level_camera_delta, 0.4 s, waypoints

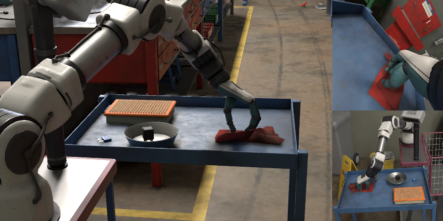R 192 560 1459, -4 97 -24, 99 0 -15, 27, tips 15 27 124, 21 68 125, 4 68 125, -13 65 122. Camera 576, -1 32 95, 100 3 0

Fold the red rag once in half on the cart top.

R499503499500500501490t501506500i500495500m500497500r500497500
